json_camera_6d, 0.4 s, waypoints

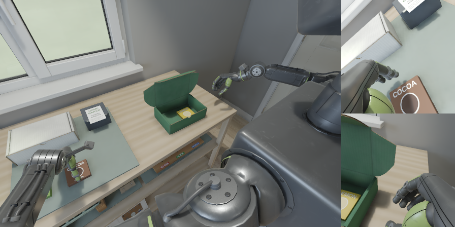R 264 -129 895, -48 77 43, -51 -64 58, 31, tips 15 24 124, 21 70 125, 4 70 125, -13 70 122, -27 72 109. L -377 208 619, -2 73 68, 59 56 -59, 96, tips 15 12 123, 21 -101 126, 4 -106 125, -13 -106 121, -28 -105 102. Base. Camera 1425, 2 -73 -68
{"right": {"position": [0.264, -0.129, 0.895], "rotation": [-0.718, -0.059, -0.693, -0.506, -0.639, 0.579], "gripper": 0.031, "thumb": [0.015, 0.024, 0.124], "index": [0.021, 0.070, 0.125], "middle": [0.004, 0.070, 0.125], "ring": [-0.013, 0.070, 0.122], "little": [-0.027, 0.072, 0.109]}, "left": {"position": [-0.377, 0.208, 0.619], "rotation": [0.809, -0.387, 0.442, 0.588, 0.557, -0.587], "gripper": 0.096, "thumb": [0.015, 0.012, 0.123], "index": [0.021, -0.101, 0.126], "middle": [0.004, -0.106, 0.125], "ring": [-0.013, -0.106, 0.121], "little": [-0.028, -0.105, 0.102]}, "base": [0.000, 0.000, 0.000]}

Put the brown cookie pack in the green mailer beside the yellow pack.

{"right": {"position": [0.263, -0.130, 0.895], "rotation": [-0.718, -0.059, -0.693, -0.507, -0.638, 0.579], "gripper": 0.032, "thumb": [0.015, 0.024, 0.124], "index": [0.021, 0.070, 0.125], "middle": [0.004, 0.070, 0.125], "ring": [-0.012, 0.071, 0.121], "little": [-0.028, 0.071, 0.109]}, "left": {"position": [-0.380, 0.237, 0.649], "rotation": [0.825, -0.373, 0.425, 0.565, 0.574, -0.593], "gripper": 0.096, "thumb": [0.015, 0.012, 0.123], "index": [0.021, -0.105, 0.124], "middle": [0.004, -0.106, 0.125], "ring": [-0.013, -0.106, 0.122], "little": [-0.029, -0.105, 0.102]}, "base": [0.000, 0.000, 0.000]}
